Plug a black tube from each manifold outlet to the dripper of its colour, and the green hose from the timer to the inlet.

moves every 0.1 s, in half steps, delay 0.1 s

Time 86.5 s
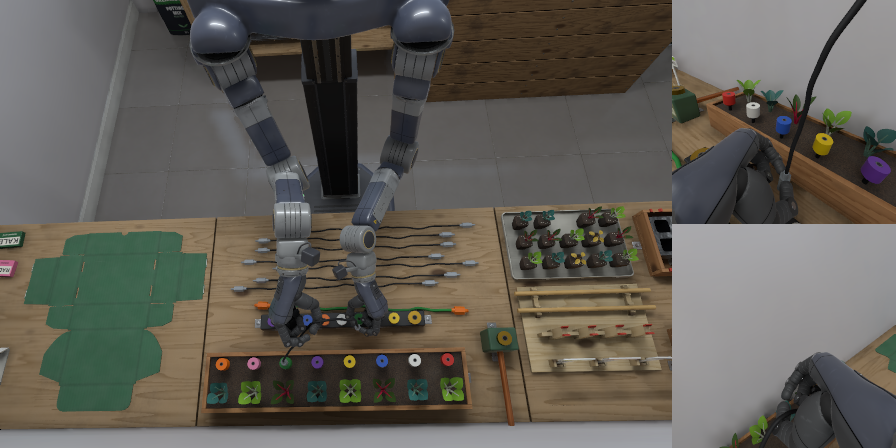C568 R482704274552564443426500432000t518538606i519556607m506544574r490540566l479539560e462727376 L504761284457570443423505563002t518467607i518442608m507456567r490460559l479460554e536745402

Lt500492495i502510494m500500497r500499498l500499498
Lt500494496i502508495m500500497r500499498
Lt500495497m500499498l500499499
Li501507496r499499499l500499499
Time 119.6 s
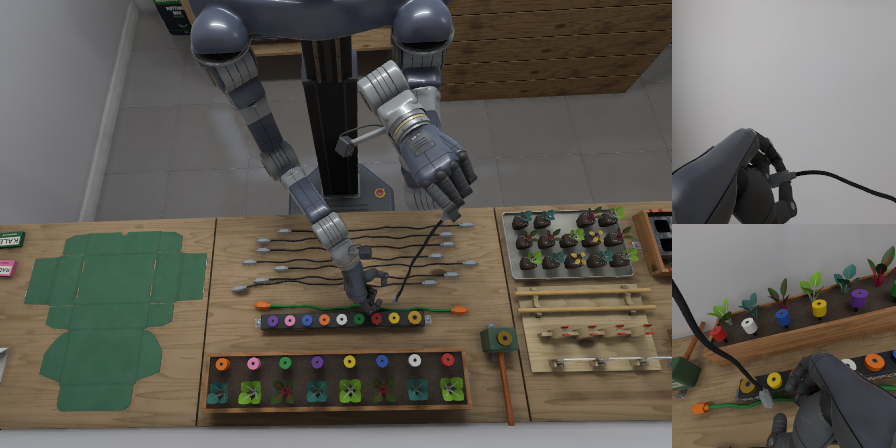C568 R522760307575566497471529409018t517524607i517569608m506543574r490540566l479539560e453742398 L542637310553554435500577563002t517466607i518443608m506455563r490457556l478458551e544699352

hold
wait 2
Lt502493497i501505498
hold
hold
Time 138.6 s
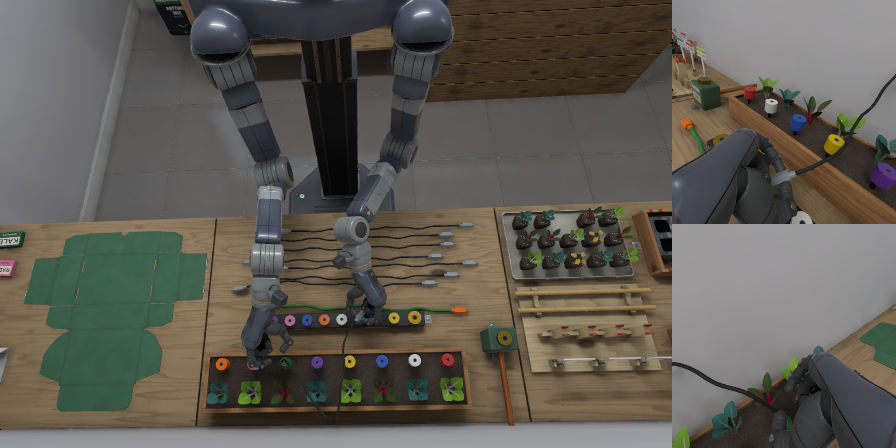C568 R457737270543572446422500437013t518527607i517567608m506543574r490540566l478539560e450738386 L505761290461566436415502553002t517466606i518443608m506455563r490457556l478458551e537746406

R471490596518486518500
R481500592520482522500 L514492506500504500500
R489506584522482524500 L534480514500512500500
R493510578522482526500 L560470523502520500500
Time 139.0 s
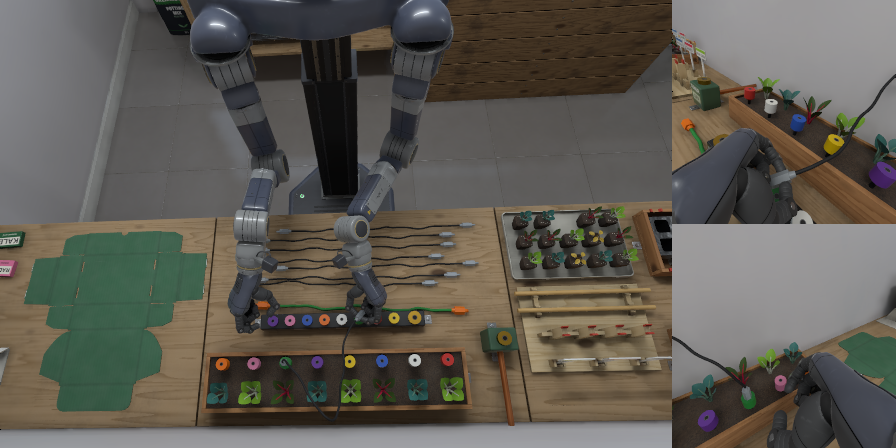C568 R451736291537584460429497429013t518527607i517567608m506543574r490540566l478539560e446742394 L507760291460566437416502555002t517466606i518443608m506455563r490457556l478458551e538747409

R493510572520482528500 L580462529504526500500
R493512566518484530500 L592456533504530498500
R495514562518484530500 L596456533504534496500
R495516560518482528500 L600462531506534492500
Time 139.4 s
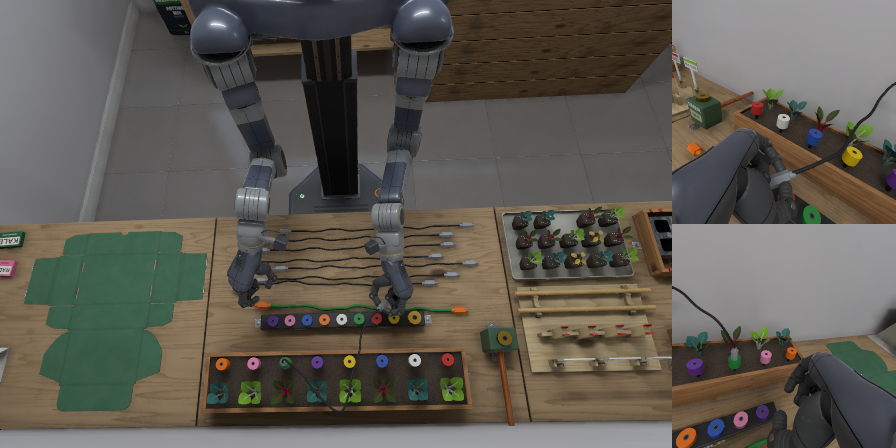C568 R449738305524594474438494421013t518527607i517567608m506543574r490540566l478539560e445744398 L522753296451568445427501568002t517466606i518443608m506455563r490457556l478458551e541748416

R493516558518484528500 L600466529508534490500
R495516556516484530500 L592472525510532484500
R495516554516482530500 L580478521510528478500
R495516552516484530500 L564486515512522472500
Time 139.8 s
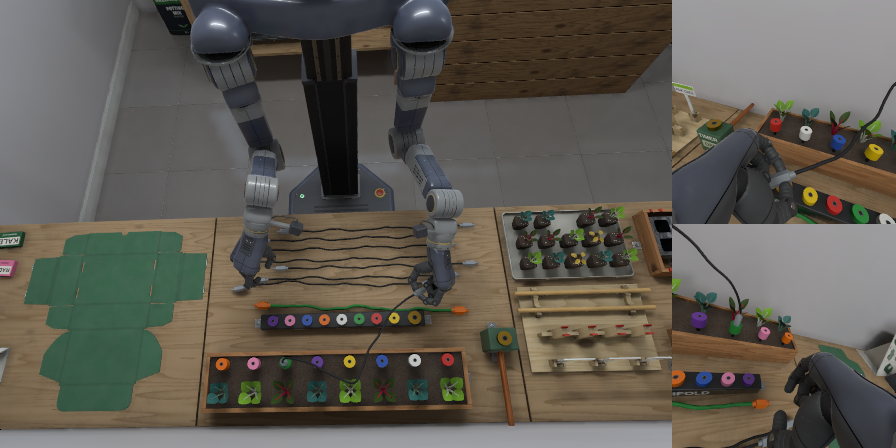C568 R447742319502599490452492413013t518527607i517567608m506543574r490540566l478539560e442746405 L546745304446577464447502585002t517466606i518443608m506455563r490457556l478458551e543747410

R495518550516484530500 L548488511514516468500
R495520550516484530500 L534490508514512466500
R495520550514484530500 L526492506514508464500e518490470
R495520550514484528500 L522494504514508464500
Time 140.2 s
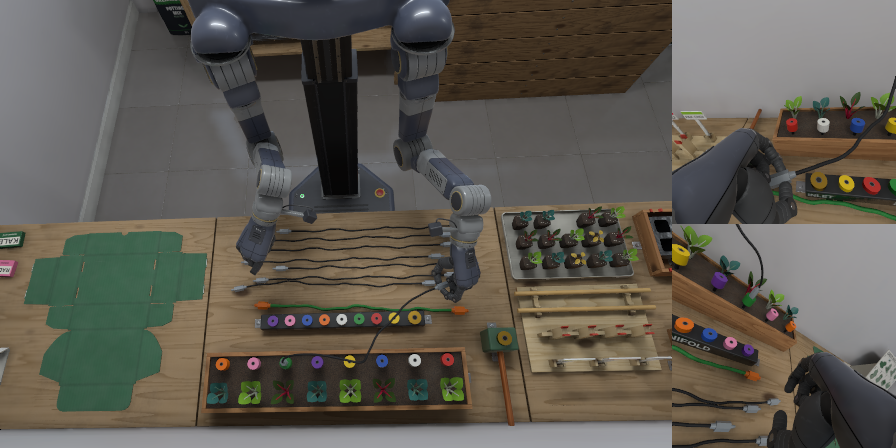C568 R445746331480598500465493407013t518527607i517567608m506543574r490540566l478539560e440747412 L557744306463590478458504591002t517466606i518443608m506455563r490457556l478458551e547745401

R495520548514484528500 L520494504514508464500
R495522546514484530500 L516494504512506464500
R495522546514482530500 L514496504512506464500
R495522546514482530500 L512496504512506464500
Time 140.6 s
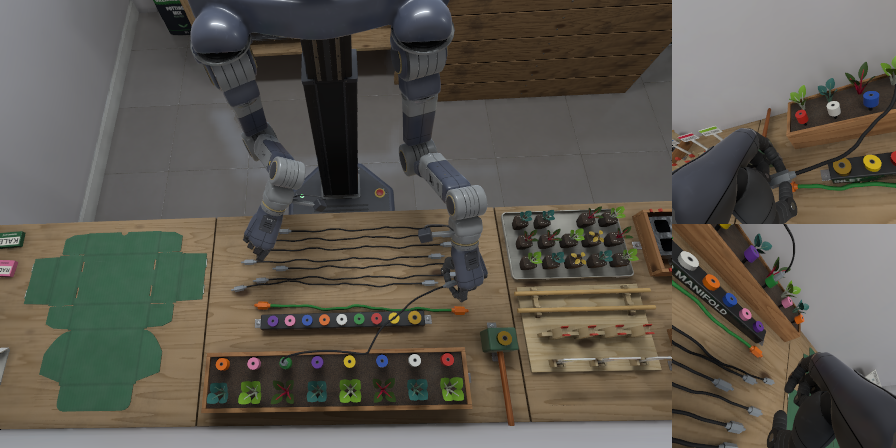C568 R444750340460592505477495403013t518527607i517567608m506543574r490540566l478539560e437748418 L562743307485598488463506593002t517466606i518443608m506455563r490457556l478458551e549743398

R497522546514484530500 L512496502512506464500
R495522544514484530500 L510498502512506464500
R495522542512484528500 L510498502512504464500
R498520538510486524500 L508498502512504464500
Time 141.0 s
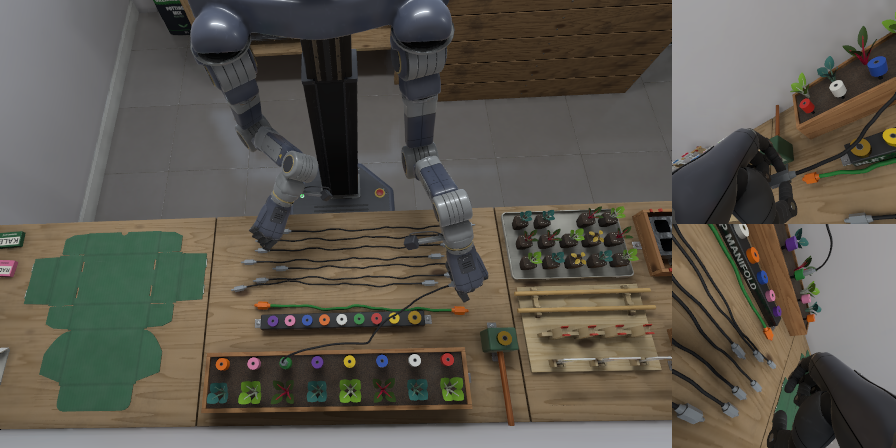C568 R442755349439579507491502400013t518527607i517567608m506543574r490540566l478539560e432747426 L565743308512599498469506595002t517466606i518443608m506455563r490457556l478458551e549742394

R498518532508488522500 L508498502512504464500
R498512522506492516500 L508500502510504464500
R498504510 L508502502510504464500
L506502502512504464500
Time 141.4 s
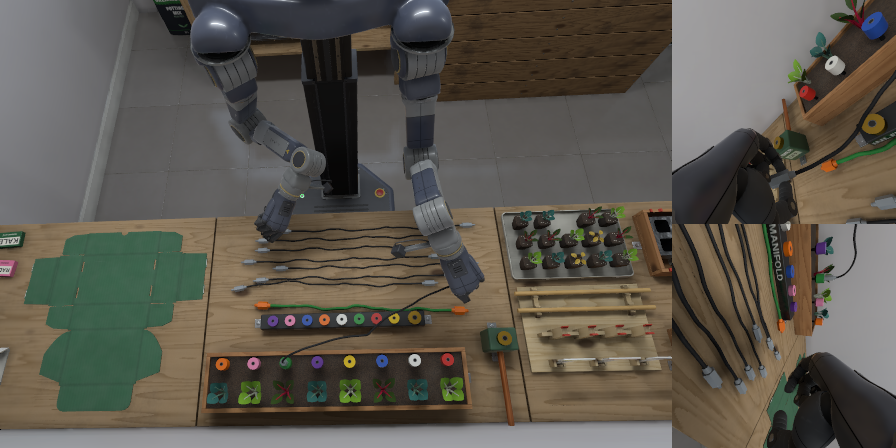C568 R441758356427568505499507400013t518527607i517567608m506543574r490540566l478539560e428746432 L569743308539592506472505596002t517466606i518443608m506455563r490457556l478458551e549741393

L506502502512504464500
L506502502510504464500
L506502504510504466500
L506502504510504470500
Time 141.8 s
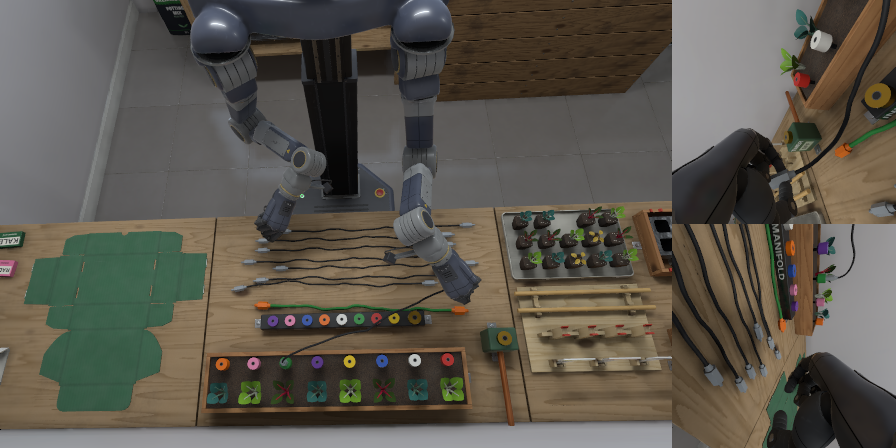C568 R441758356427568506499507400013t518527607i517567608m506543574r490540566l478539560e428746432 L571743308562577513476503597002t517466606i518443608m506455563r490457556l478458551e549741393

L504502502508504472500
L504502502506502480500
hold
L500498502
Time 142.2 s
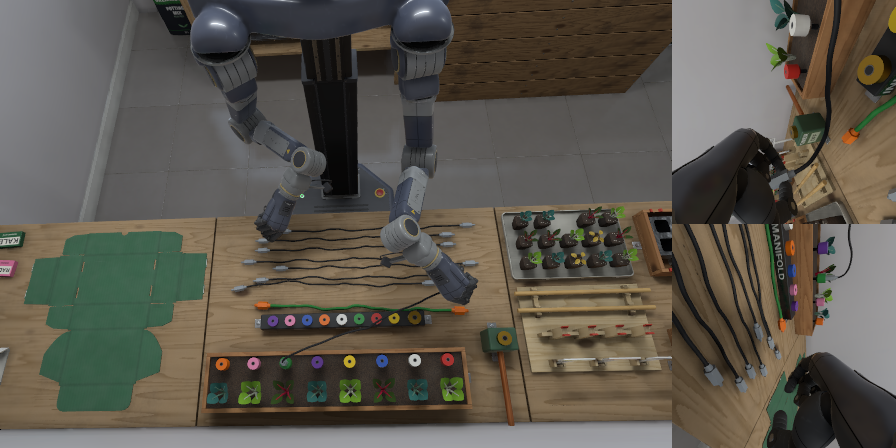C568 R441758356427568506499507400013t518527607i517567608m506543574r490540566l478539560e428746432 L573743309577562516479501598002t517466606i518443608m506455563r490457556l478458551e549742394

hold
hold
hold
L504498504500500496500
L510498506500498494500
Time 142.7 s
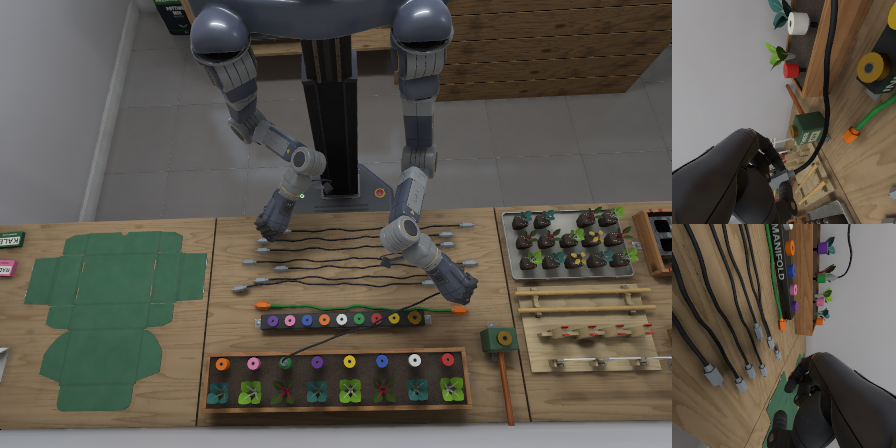C568 R441758356427568506499507400013t518527607i517567608m506543574r490540566l478539560e428746432 L573743309578561516479501598002t517466606i518443608m506455563r490457556l478458551e549742394

L510500506502498494500
L510500506502498492500
L510500506502498492500
L510500506502498492500
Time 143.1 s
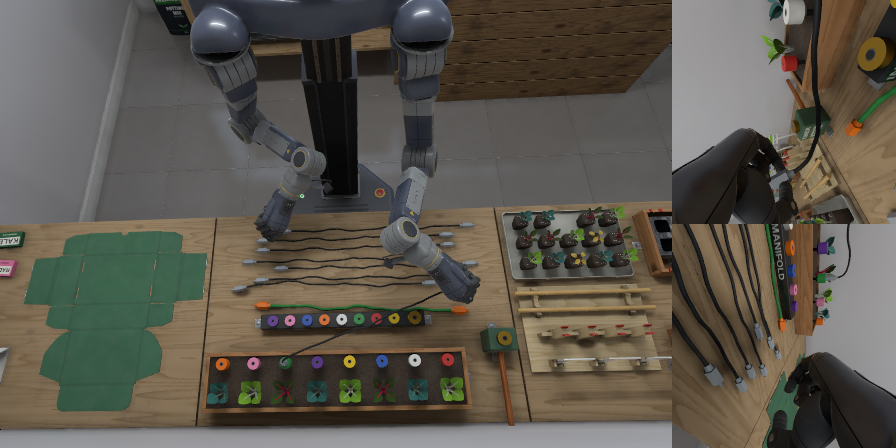C568 R441758356427568506499507400013t518527607i517567608m506543574r490540566l478539560e428746432 L575743310580557518477501597002t518466606i518443608m506455563r490457556l478458551e549742394

L510500506502498492500
L510498506502498492500
L510498506500498494500
L510500506500498494500
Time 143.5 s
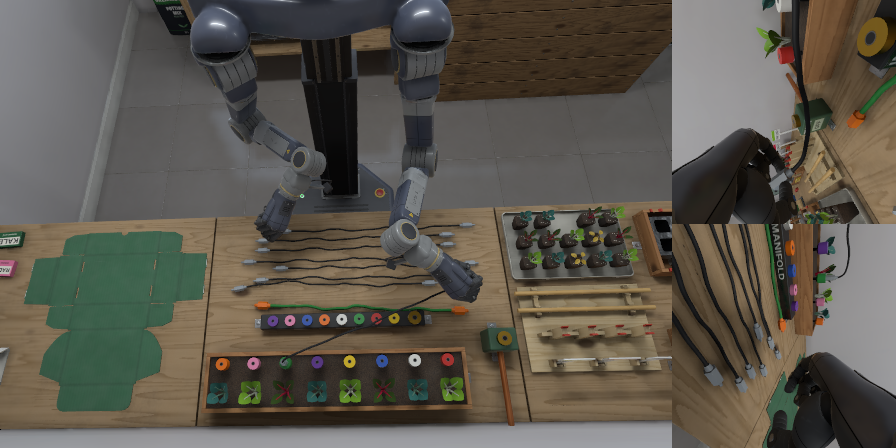C568 R441758356427568506499507400013t518527607i517567608m506543574r490540566l478539560e428746432 L577742311583552520476501597002t518466606i518443608m506455563r490457556l478458551e549742395

L506500504
hold
hold
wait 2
L502498502502500496500
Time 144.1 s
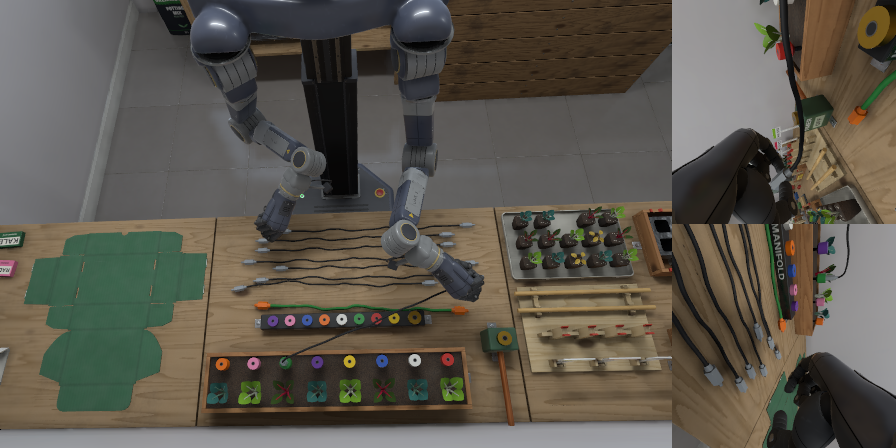C568 R441758356427568506499507400013t518527607i517567608m506543574r490540566l478539560e428746432 L578743311584551521475501597002t518466606i518443608m506455563r490457556l478458551e549742395

L504498504502500492500
L504500504502500492500
L504500504502500492500
L504498504502500492500
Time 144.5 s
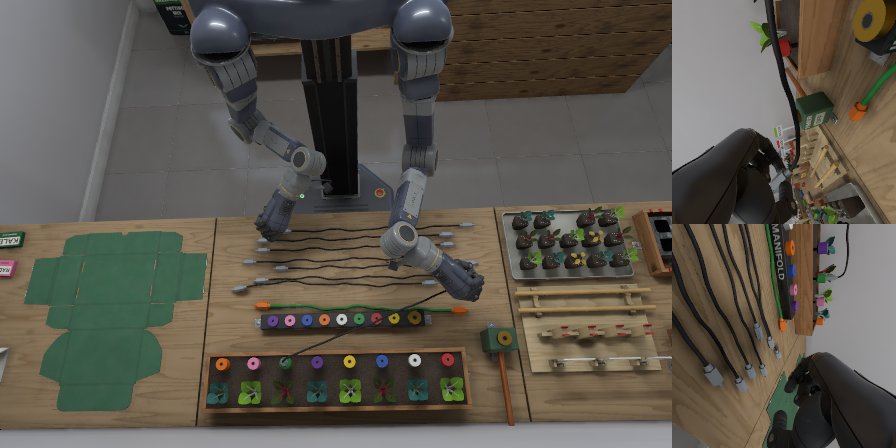C568 R441758356427568506499507400013t518527607i517567608m506543574r490540566l478539560e428746432 L579742311586545522475501597002t518466606i518442608m506455563r490457556l478458551e550742396

L504498504502498494500
L504500504502498494500
L502500502502500492500
L502500502502500492500
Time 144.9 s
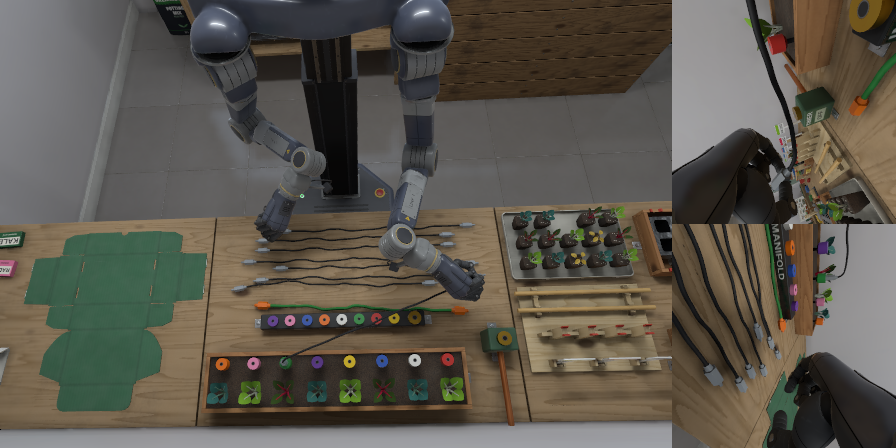C568 R441758356427568506499507400013t518527607i517567608m506543574r490540566l478539560e428746432 L579742311588540523474501597002t518466606i518442608m506455563r490457556l478458551e550742396

L504498504500500492500
L504498504500500492500i501507496
L504500504502500492500
hold
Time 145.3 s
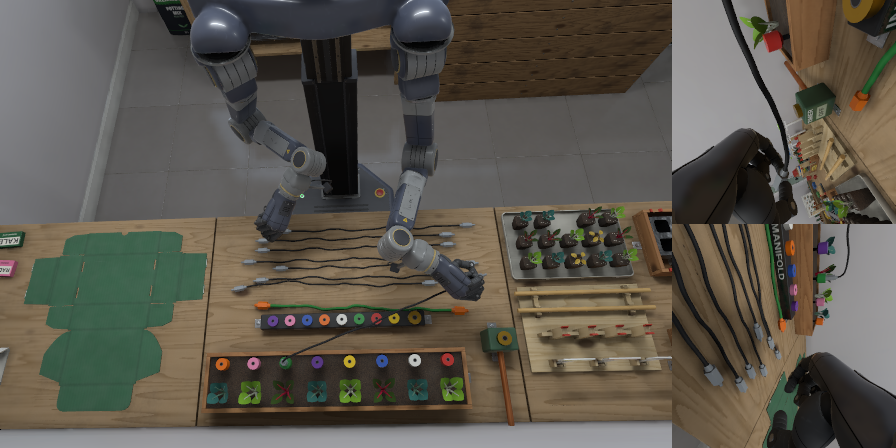C568 R441758356427568506499507400013t518527607i517567608m506543574r490540566l478539560e428746432 L580742312590536524474501597002t517466606i518442608m506455563r490457556l478458551e550743396

hold
hold
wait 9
L496498502498498508500
L492498500494498518500
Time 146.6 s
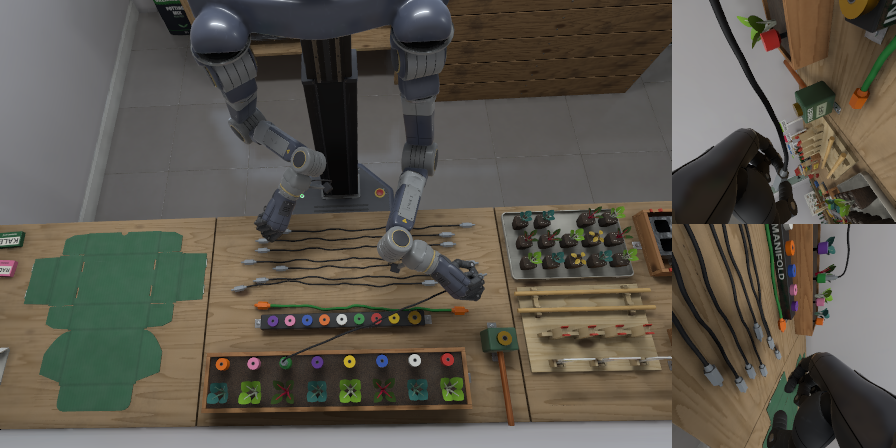C568 R441758356427568506499507400013t518527607i517567608m506543574r490540566l478539560e428746432 L580742312590535524474501597002t518466606i518442608m506455563r490457556l478458551e550743396

L488498498492498526500
L484498500492498530500
L482498500490498534500
L482498500488496536500
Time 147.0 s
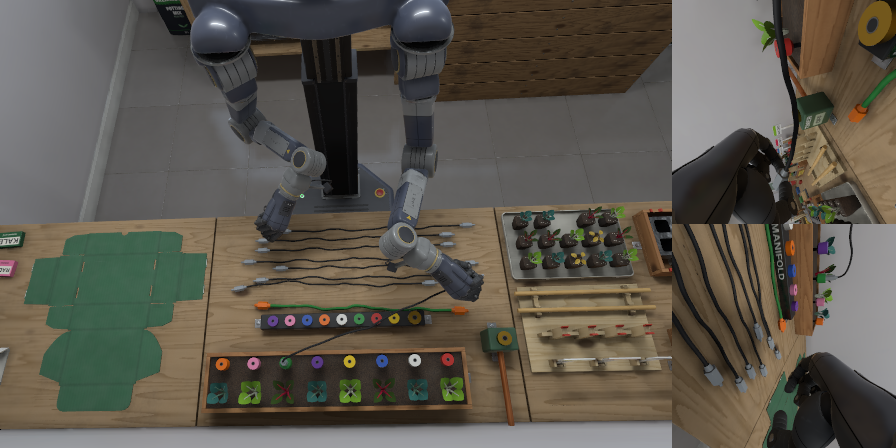C568 R441758356427568506499507400013t518527607i517567608m506543574r490540566l478539560e428746432 L577743311581554523472501596002t517466606i518443608m506455563r490457556l478458551e549742394

L482498498488496534500
L482498498488496534500
L480498500488496536500
L478498500488496536500
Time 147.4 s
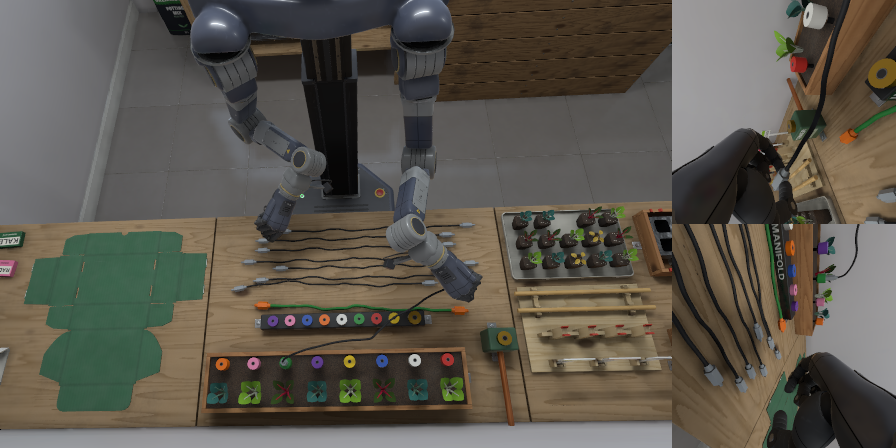C568 R441758356427568506499507400013t518527607i517567608m506543574r490540566l478539560e428746432 L572743310563576518469503595002t517466606i518443608m506455563r490457556l478458551e548741392

L478500500488494534500
L478500500488492534500
L476500500488492534500
L474500500486492534500
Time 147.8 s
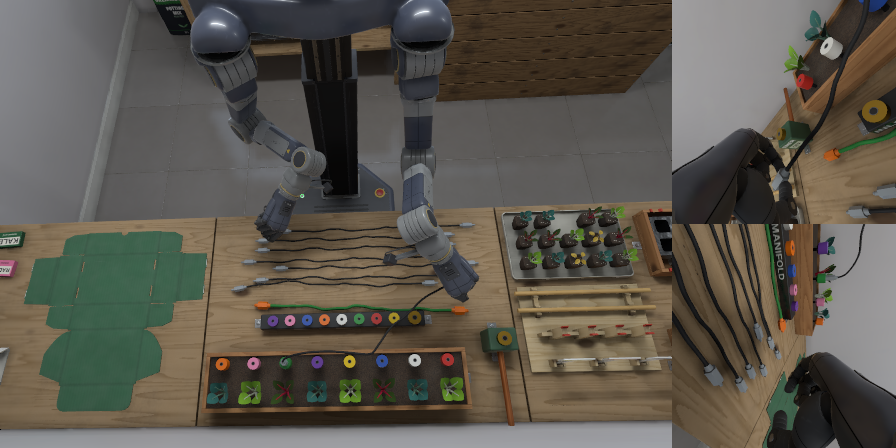C568 R441758356427568506499507400013t518527607i517567608m506543574r490540566l478539560e428746432 L566744309540591513464503593002t517466606i518443608m506455563r490457556l478458551e547741391

L474502500486492534500
L472502500486490532500
L468502500486490532500
L464502500484490532500
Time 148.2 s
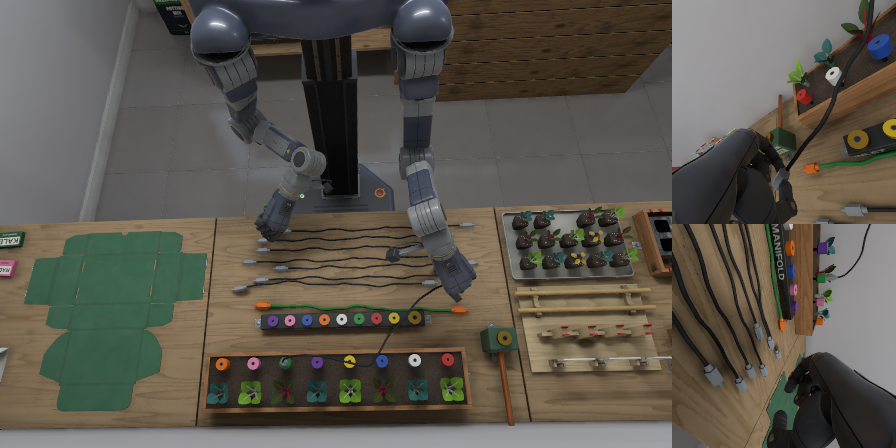C568 R441758356427568506499507400013t518527607i517567608m506543574r490540566l478539560e428746432 L560745309518598505458503591002t517466606i518443608m506455563r490457556l478458551e546741392

L464502500482488532500
L462500498482488530500
L460502497482488530500
L458502497482486530500
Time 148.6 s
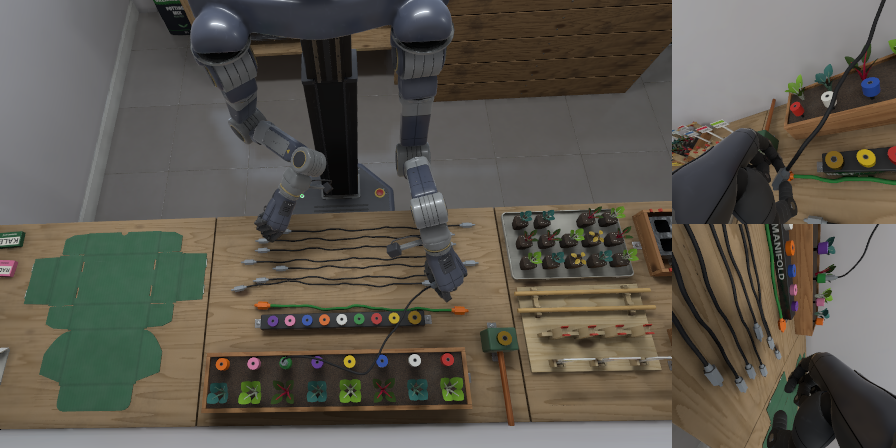C568 R441758356427568506499507400013t518527607i517567608m506543574r490540566l478539560e428746432 L551746307495600493450504587002t517466606i518443608m506455563r490457556l478458551e544743396

L456502497482484528500
L452502497480484528500
L452502495480486526500
L450502493480486526500
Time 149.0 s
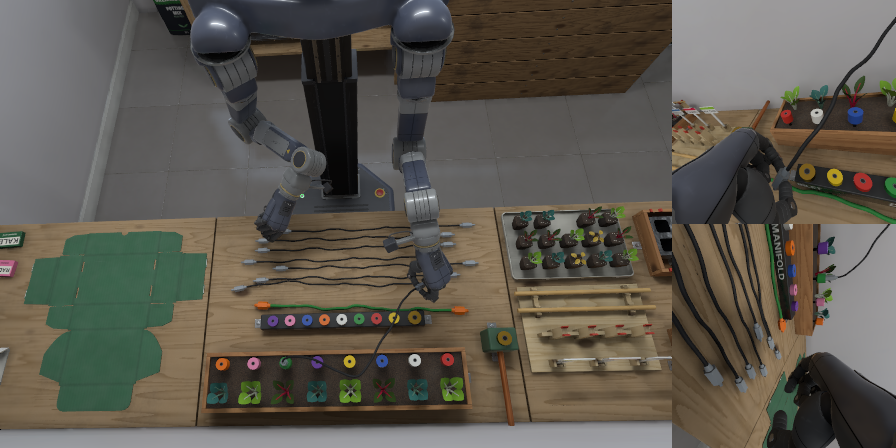C568 R441758356427568506499507400013t518527607i517567608m506543574r490540566l478539560e428746432 L541746306475594477440503580002t517466606i518443608m506455563r490457556l478458551e542745403

L446504491478484526500
L444508491478482524500
L440508487478482524500
L436510481476480522500
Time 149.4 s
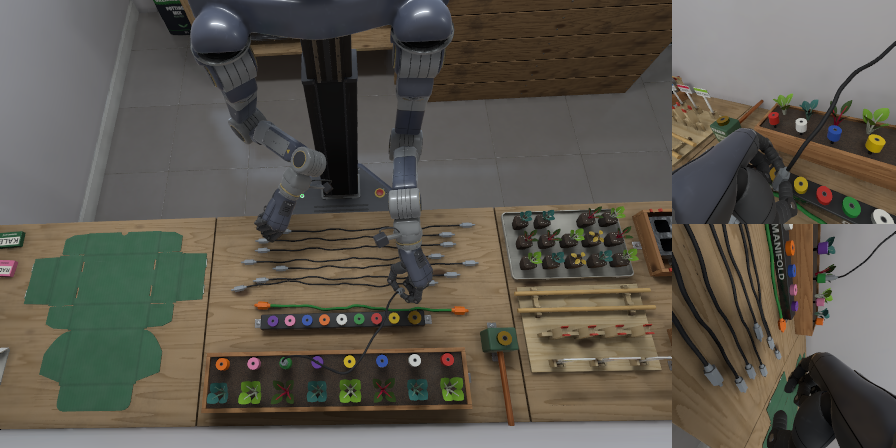C568 R441758356427568506499507400013t518527607i517567608m506543574r490540566l478539560e428746432 L529747303461583459430503572002t517466606i518443608m506455563r490457556l478458551e541747410

L432516475476478518500
L428524471476476516500
L432538467478480512500
L444552467484484508500
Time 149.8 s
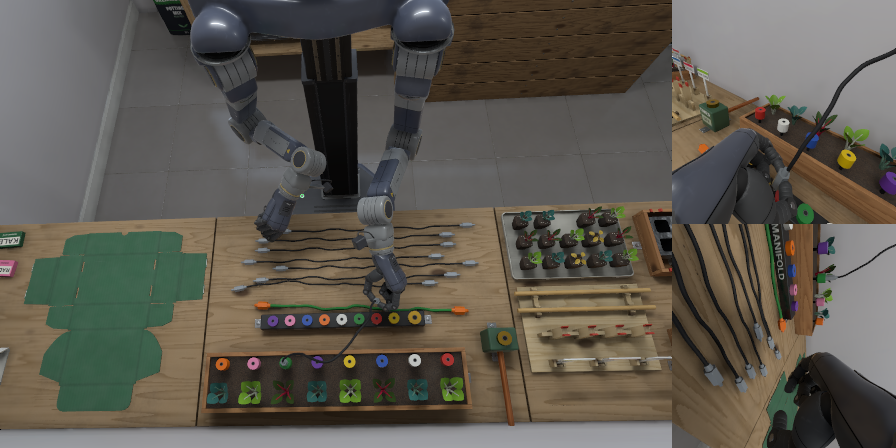C568 R441758356427568506499507400013t518527607i517567608m506543574r490540566l478539560e428746432 L514750296459568439419504559002t517466606i518443608m506455563r490457556l478458551e540747412

L464552474490490506500
L482542484
L494522494
hold
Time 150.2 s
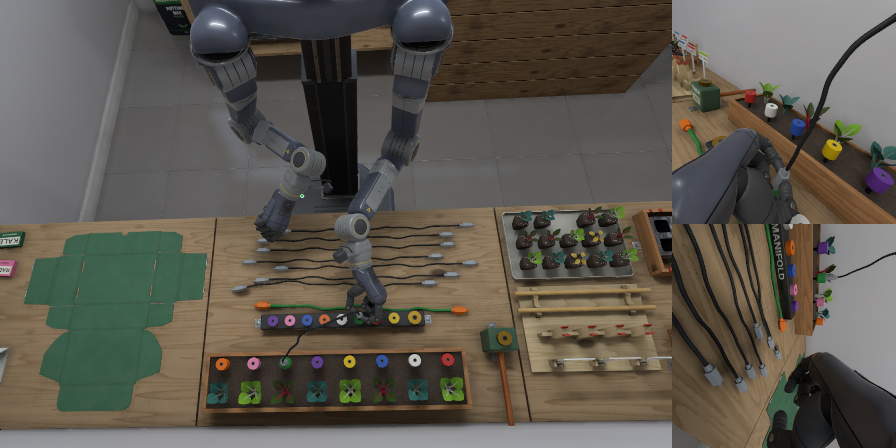C568 R441758356427568506499507400013t518527607i517567608m506543574r490540566l478539560e428746432 L505761290461561431415505553002t517466606i518443608m506455563r490457556l478458551e538746408

hold
hold
hold
hold
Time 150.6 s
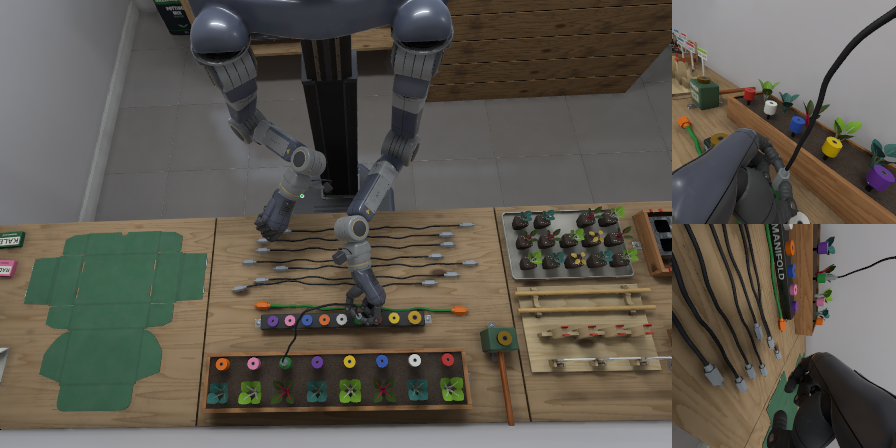C568 R441758356427568506499507400013t518527607i517567608m506543574r490540566l478539560e428746432 L504761290461561431415505553002t517466606i518443608m506455563r490457556l478458551e538746408

L502506502490500510500
L502514502484500518500
L502516502488500512500
L500510502
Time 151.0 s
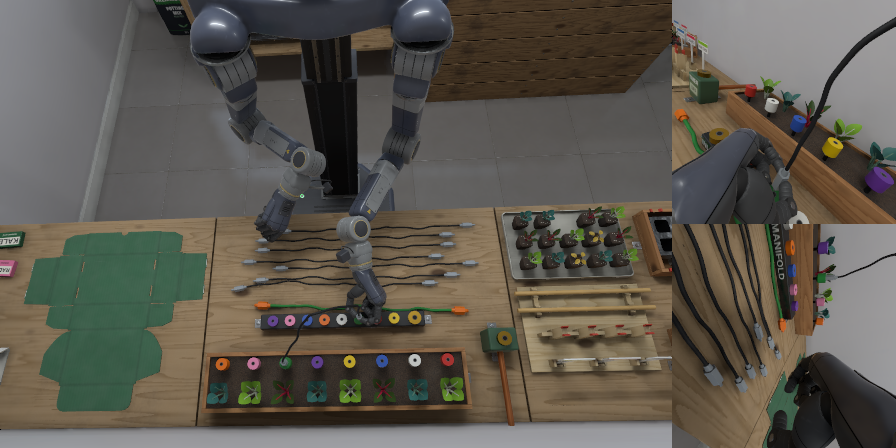C568 R441758356427568506499507400013t518527607i517567608m506543574r490540566l478539560e428746432 L504763290456552427415502552002t517466606i518443608m506455563r490457556l478458551e539747411

L500508502
L500508502
L500508502
L500506502
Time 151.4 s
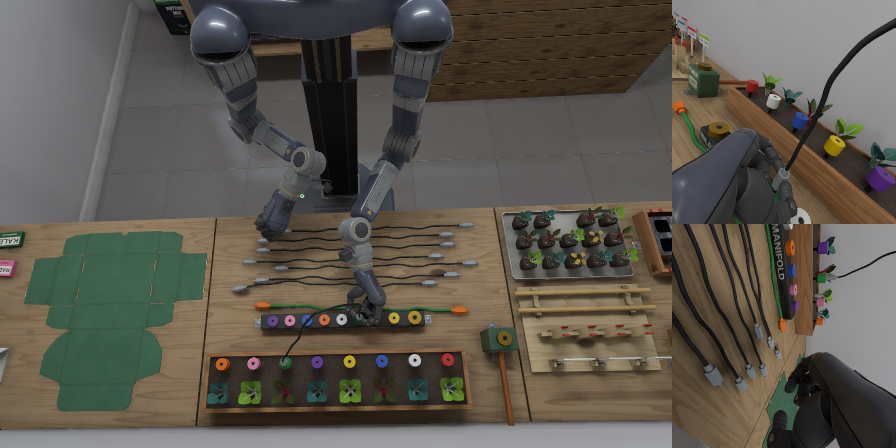C568 R441758356427568506499507400013t518527607i517567608m506543574r490540566l478539560e428746432 L504765290456551426415502552002t517466606i518443608m506455563r490457556l478458551e539747411

L502506502
hold
hold
hold
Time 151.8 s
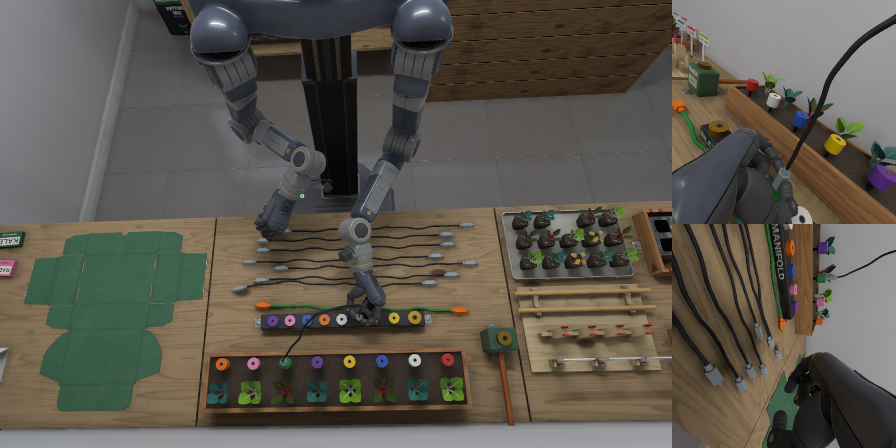C568 R441758356427568506499507400013t518527607i517567608m506543574r490540566l478539560e428746432 L504766290456551426415502553002t518466606i518443607m506455563r490457556l478458551e539747411

Lt500492496i502508496
hold
hold
hold
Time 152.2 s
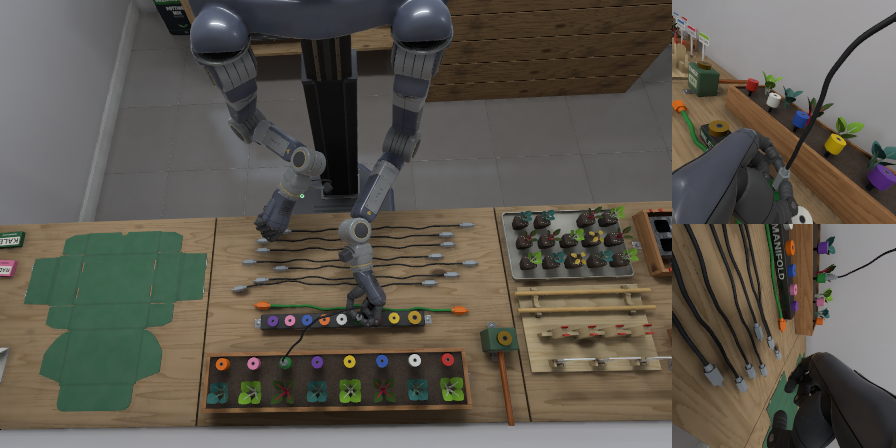C568 R441758356427568506499507400013t518527607i517567608m506543574r490540566l478539560e428746432 L504766290456551426415502553002t518466606i519443607m506455563r490457556l478458551e539747411

hold
L500502502t500486493i502514492m500500501r500500501l501500501
Lt502478487i504521485
Lt503475485i505523483
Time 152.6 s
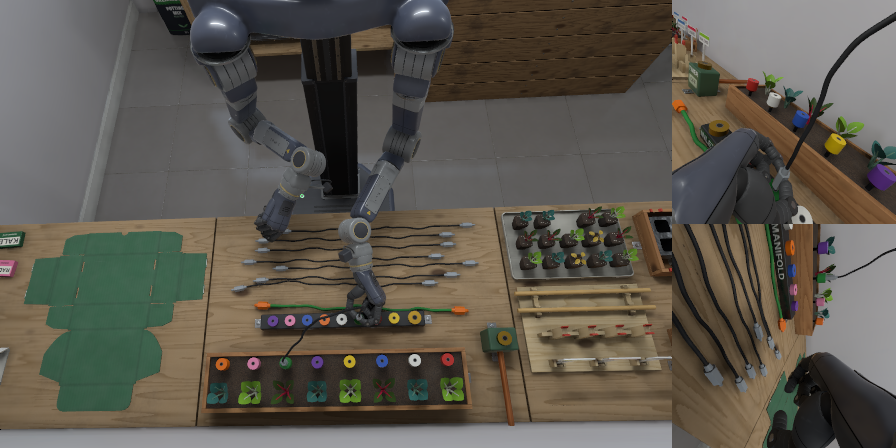C568 R441758356427568506499507400013t518527607i517567608m506543574r490540566l478539560e428746432 L504766290456551426415502552001t518466606i518443607m506455563r490457556l478458551e539747411

Lt503475485r500500499
L500504504m500500499l500500499
Li506523482
L500508504
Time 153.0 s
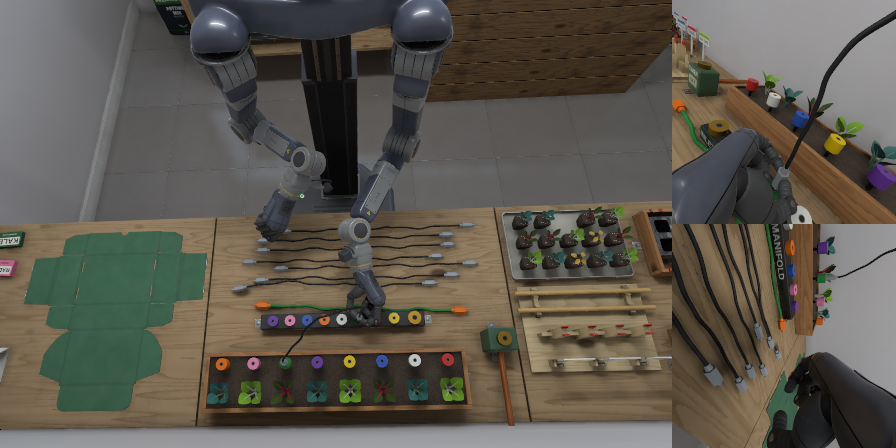C568 R441758356427568506499507400013t518527607i517567608m506543574r490540566l478539560e428746432 L504766290456551426415502552000t518464605i518443607m506455563r490457556l478458551e539747411

L502514504
L502518504
L502522504
hold
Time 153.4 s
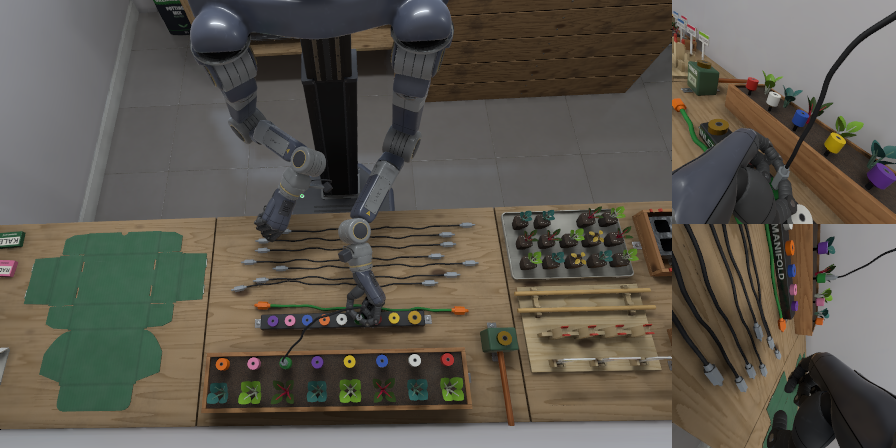C568 R441758356427568506499507400013t518527607i517567608m506543574r490540566l478539560e428746432 L504767290456551426415503553000t518464605i518443607m506455563r490457556l478458551e539747411

hold
L504516506
Lt501482490i504519488
L502510504t500494497i501507497
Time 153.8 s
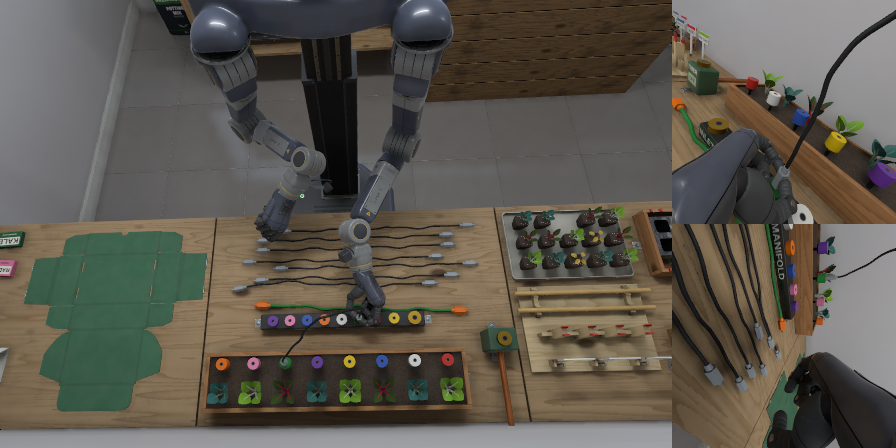C568 R441758356427568506499507400013t518527607i517567608m506543574r490540566l478539560e428746432 L504767289456551426415503553000t518464605i519443607m506455563r490457556l478458551e539747411

L502504502t500501500i500499500
L500502502t500502500i500498500
L500500502t500503502i500497500
L500498502t500503500
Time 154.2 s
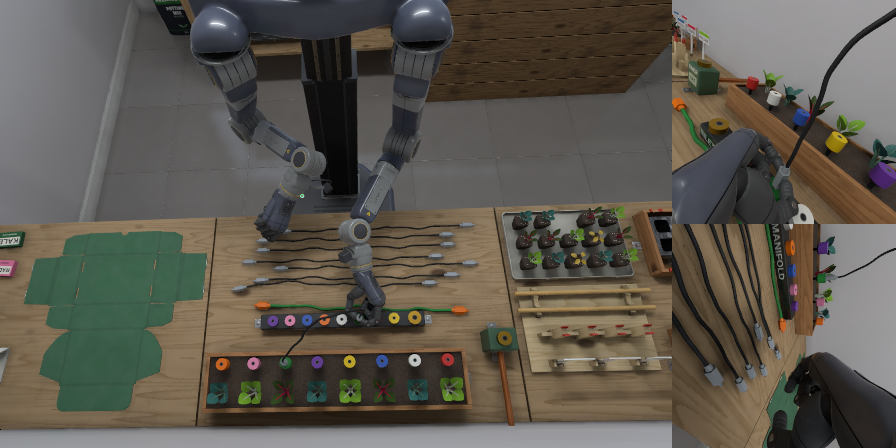C568 R441758356427568506499507400013t518527607i517567608m506543574r490540566l478539560e428746432 L504767289456552426415502552003t519466605i518440608m506455563r490457556l478458551e539747411

L500496502500500500500
L502490502506500496500
L502484502514500492500t499500500i499498500m500501504r500501502l500501503
L502478502520500490500m500502507r500502506
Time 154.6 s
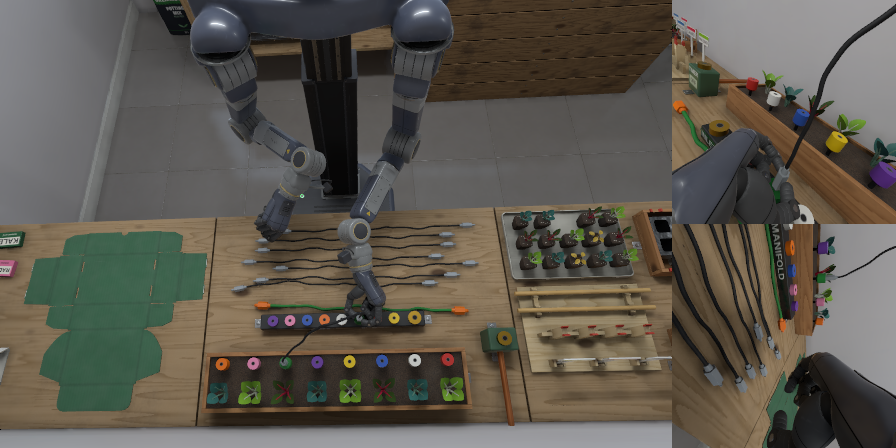C568 R441758356427568506499507400013t518527607i517567608m506543574r490540566l478539560e428746432 L504766290457555428415502552007t519469605i518439608m506455563r490457556l478458551e539747411

L500478504522500490500t499500501m500502508r500501505l501502506
L500480504520500490500i500499500m500500506r500501503l500501503
L500486504514500492500m500499505r500500502l500500503
L500492502508500496500m500500502r500500502l500500502
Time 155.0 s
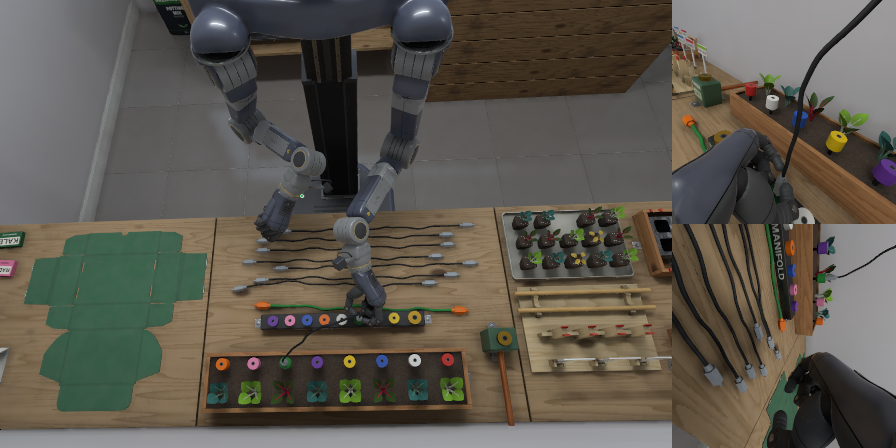C568 R441758356427568506499507400013t518527607i517567608m506543574r490540566l478539560e428746432 L505762290462568437415500552007t518469606i518437608m506457571r490459561l478460556e537746406

L500496502m500499502r500500502
Lr500500502
Lr500500502l501500501
Lt500496500i500504500r500501502l501501502
Lt500495500i500505500r500501502
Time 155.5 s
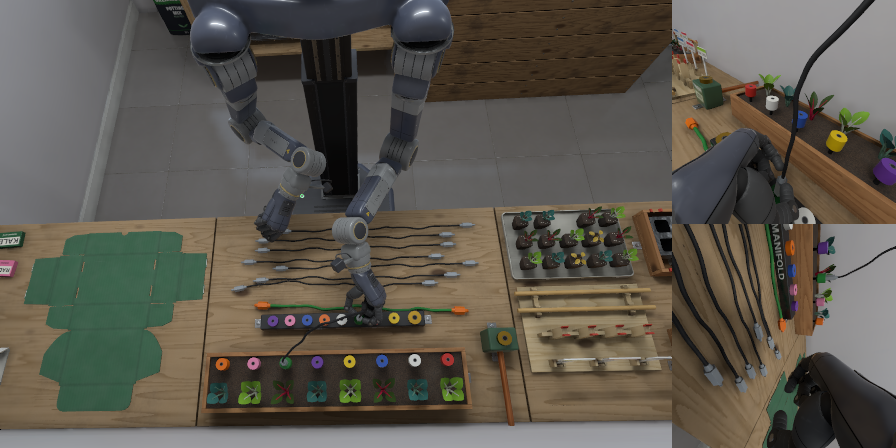C568 R441758356427568506499507400013t518527607i517567608m506543574r490540566l478539560e428746432 L505762290463570439415500552008t518469606i518436608m506456574r490459564l478460558e536745404

Li501505500
L502498500
Li500502500
Lt500503500
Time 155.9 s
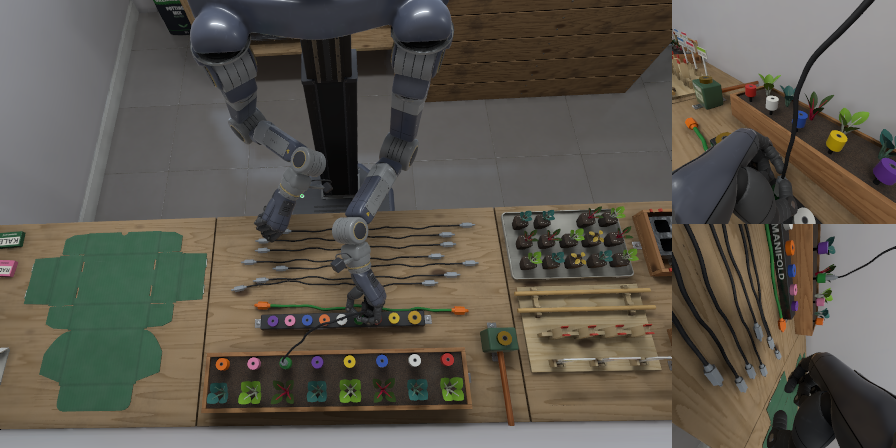C568 R441758356427568506499507400013t518527607i517567608m506543574r490540566l478539560e428746432 L505762290463570439415500552000t518464607i519442608m506456574r490460566l479461560e536745404

L500500502t501498498i501505498m500500499r500500499l500499499
Lt500499500i500501500m500500501r500499500l500499500
Lt500496498i500504498m500500499r500500499l500500499
Lt499500501i499498501m500500501r500500501l500500501
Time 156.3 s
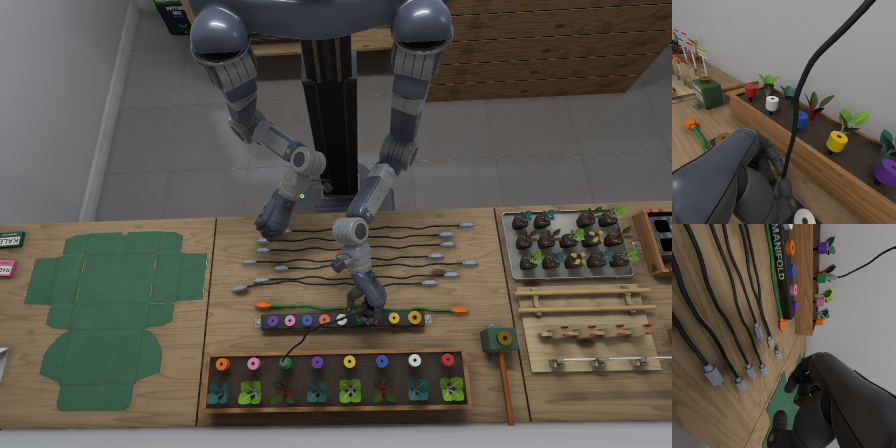C568 R441758356427568506499507400013t518527607i517567608m506543574r490540566l478539560e428746432 L505762290462570439415500552000t518463606i519444607m506456574r490460566l479461559e536745404

hold
L500502502
L500506502
L500510502
